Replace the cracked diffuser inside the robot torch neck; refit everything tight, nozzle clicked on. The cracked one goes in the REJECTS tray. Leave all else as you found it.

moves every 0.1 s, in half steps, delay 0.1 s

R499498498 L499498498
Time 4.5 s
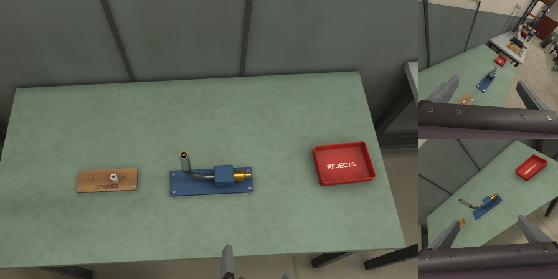C565 R518667266499569573586538466110e494652154 L393655325586539534548465420110e287676270

B501496500
B504487500
B507476500
B511464500
R512506497 B514455500
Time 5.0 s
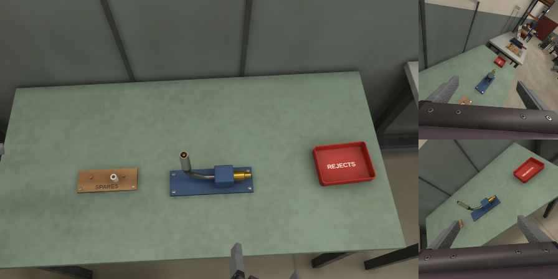C565 R524666267499569573586538465110e500652155 L399655326586538534548465420110e293676271

B515449500
L503500498 B516447500
B516447500
B515450500
B513457500
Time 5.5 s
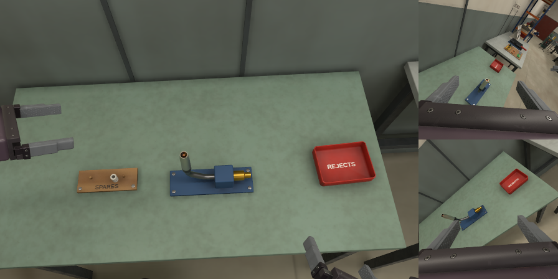C565 R556667270498569573586539465110e528652157 L431655329585539534548465420110e322676274

B510466500
B507476499
B503488500
hold
hold
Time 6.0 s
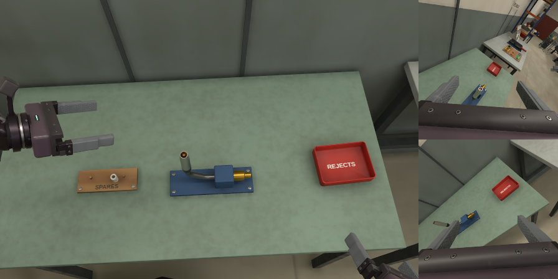C565 R571668271498569573586539465110e546652159 L446655331585539534548465420110e339676275

hold
hold
hold
hold
hold
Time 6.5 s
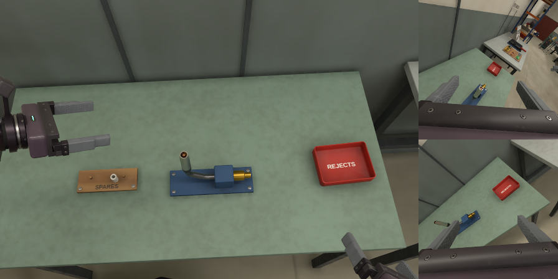C565 R570667271499569573586538465110e546652159 L445655331585539534548465420110e339676275

hold
hold
R496500500500498500460 L497502499500500500460
R486506512502490496460 L495514503499496505460
R474512527505482493460 L489530509496494514460
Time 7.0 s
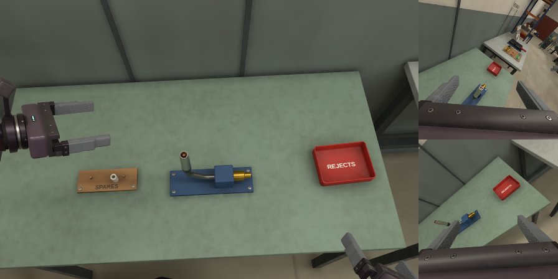C565 R569668272498568573586538467110e546652159 L444656331585539535549465420110e339676275

R454518545507468489500 L482552517494490522500
R438526561508456486460 L475572526494484529500e485464511
R430532570509450483465e550494538 L470584529492482534460e484454516
R427534574511448482500e558488549 L467588531491480537460e489450525
R426534572512446481500e563480558 L465590532492480539460e498454533
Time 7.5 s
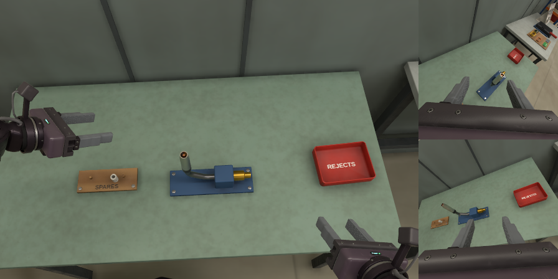C565 R554675288478565573596527504047e554651165 L439674337567562541566475430064e336668278

R428534571512446481500e566474571 L464590530492480539500e512466541
R425534571512446481500e568470586 L467584526491482537500e524478546
R423534567512446481500e564468599 L471574521493484532500e528484541
R420534562511446482500e556468609 L477556516495488524500e522486531
R415534556509452483500 L483536510496492516500e517488525
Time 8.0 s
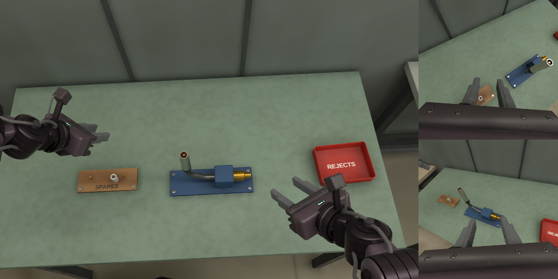C565 R534685308453563562583508555047e572644187 L430697345535582545582496444031e340660288

R411534549501482486500 L489516502498494508500e511496515
R409532543491514489500 Le506498506
R405530531487528489500 L497498495
R404530525485532490500
R403530524486534492500
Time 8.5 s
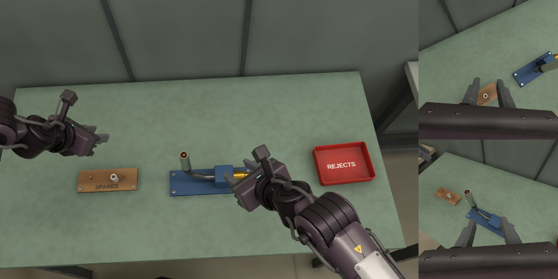C565 R509695321460572556583502556047e580637217 L428701346529585545584500447031e341658291

R404528521486534492500
R407528519485532490500e434468678
R413524518486530492500e411466666
R430518510490524494500
R452512505493516495500
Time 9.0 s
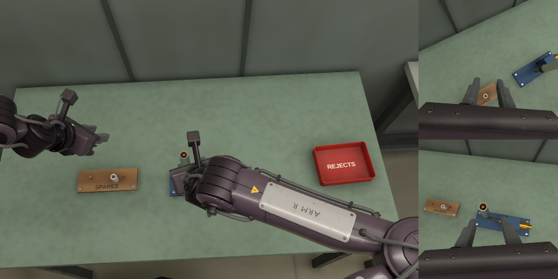C565 R484703327483582554596501529047e567629262 L428701347529585545584500446031e341658291

R477504500496508498500
hold
hold
hold
hold
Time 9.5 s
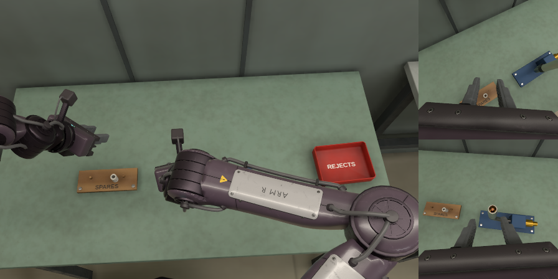C565 R479704327487584553597500524047e558627273 L428701346529585545584500446031e341658291

hold
hold
L500498496
hold
hold
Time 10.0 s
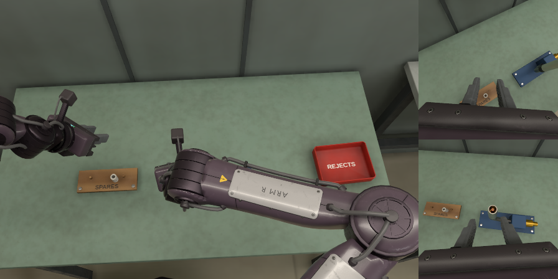C565 R479704328487584553597500524047e558627273 L428701346529585545584500446031e341658291

hold
R501512506
R503528517
R502536524
R502540527
R503542526
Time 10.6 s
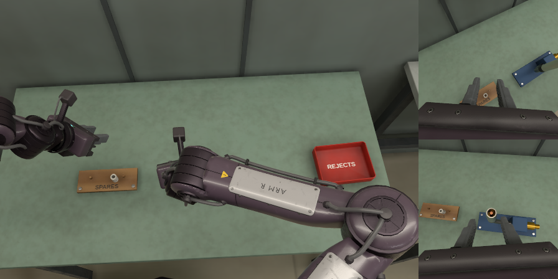C565 R479710331487584553597500524047e557630274 L428701346529585545584500446031e341658291

R501538522
R498530517
R498520513
R500510504
hold
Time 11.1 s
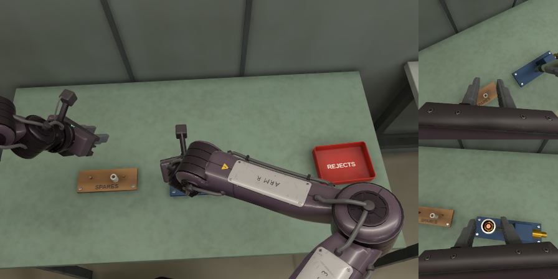C565 R479720338487584553597500524047e555636276 L428701346529585545584500446031e341658291

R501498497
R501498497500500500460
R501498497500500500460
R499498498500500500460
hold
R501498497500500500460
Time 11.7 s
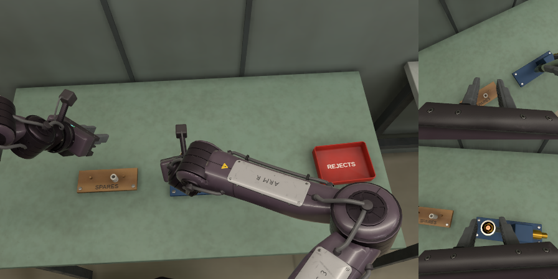C565 R479720338487584553597500524034e555636277 L428701346529585545584500446031e341658291

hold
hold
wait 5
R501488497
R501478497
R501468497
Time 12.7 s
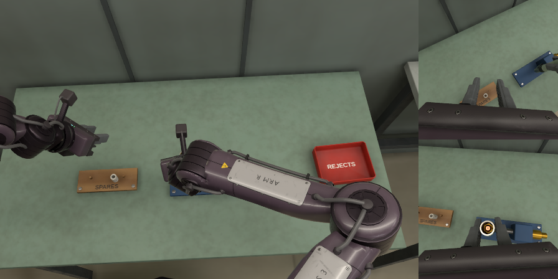C565 R479720338487584552597500524024e555636277 L428701347529585545584499446031e341658291

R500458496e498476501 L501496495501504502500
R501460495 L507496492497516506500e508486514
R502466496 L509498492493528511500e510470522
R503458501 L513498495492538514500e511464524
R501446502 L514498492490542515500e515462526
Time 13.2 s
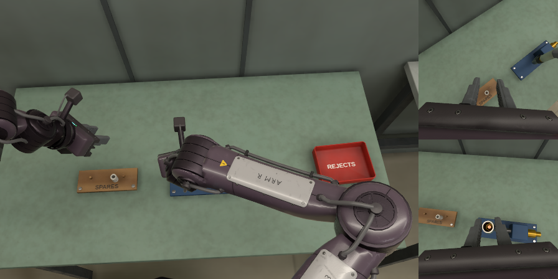C565 R479710337487584552597500524024e555631276 L429701345530588537575502434031e342654293

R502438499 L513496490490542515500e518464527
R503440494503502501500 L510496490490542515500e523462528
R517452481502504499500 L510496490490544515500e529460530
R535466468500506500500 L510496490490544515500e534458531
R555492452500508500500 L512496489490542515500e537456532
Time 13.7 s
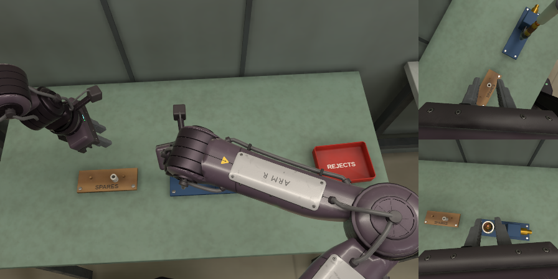C565 R481695336488584553598500522024e557623273 L432700344528595516541503409031e347643300

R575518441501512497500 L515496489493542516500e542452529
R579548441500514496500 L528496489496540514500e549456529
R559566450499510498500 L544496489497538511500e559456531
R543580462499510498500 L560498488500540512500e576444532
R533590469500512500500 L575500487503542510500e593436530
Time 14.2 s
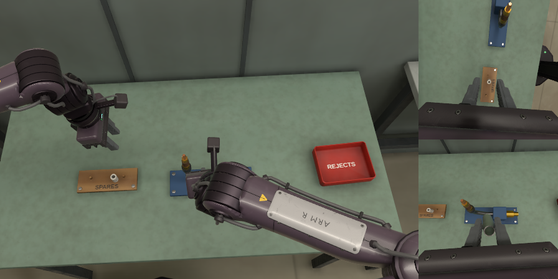C565 R498706322493584554599500512023e569628259 L441700341518598501502501400031e359630308

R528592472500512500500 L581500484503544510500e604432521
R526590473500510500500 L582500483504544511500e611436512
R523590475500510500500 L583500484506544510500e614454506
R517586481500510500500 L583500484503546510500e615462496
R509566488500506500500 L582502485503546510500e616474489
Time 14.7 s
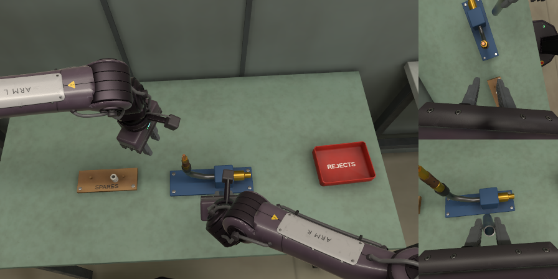C565 R506732315500584554600500501023e572641253 L464700338508600499459502409031e388613313

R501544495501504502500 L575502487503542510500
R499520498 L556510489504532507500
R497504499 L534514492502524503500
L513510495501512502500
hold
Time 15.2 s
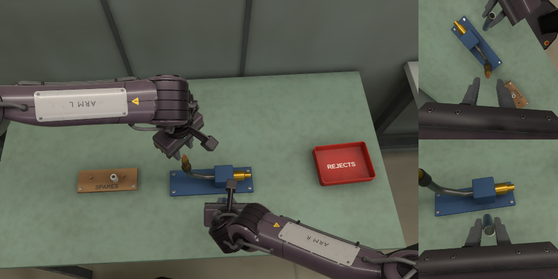C565 R507741315500584554600500499023e572645253 L480703335500600500432499426031e412610310

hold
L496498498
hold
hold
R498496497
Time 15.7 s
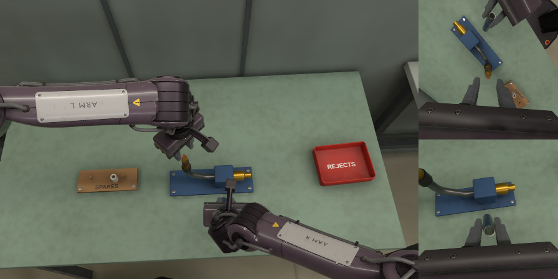C565 R507741315500584554600500499023e572645253 L480703335500600500432500426031e413610309

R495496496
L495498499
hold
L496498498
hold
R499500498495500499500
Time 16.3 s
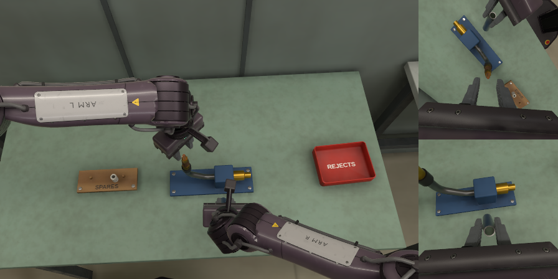C565 R506741314500584554600500499023e572645253 L480703335500600500432500426031e413610309

R499506498484500496500
R497510499476500495500
R497510499473500493500
R499510498472500491500
R499510498470500492500
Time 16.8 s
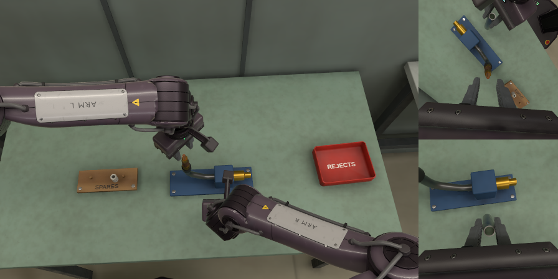C565 R506743314503592540600497499023e567645261 L480703335500600500432500426031e413610309

R498508497471500494500
R498506497474502494500
R498508497481502495500
R498508497
R499508498
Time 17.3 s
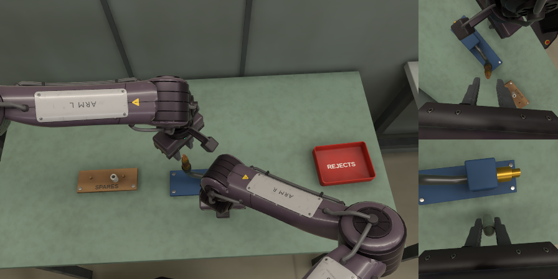C565 R507746314509598516600491500023e559645272 L480703335500600500432500426031e413610309

R499510498
hold
R497502499
R497500499500500500523
hold
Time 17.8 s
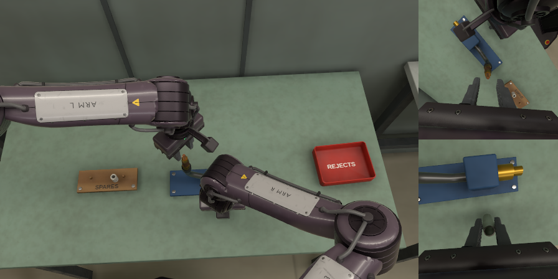C565 R507748314509598516600491500023e558646272 L480703335500600500432500426031e413610309

hold
hold
hold
hold
hold
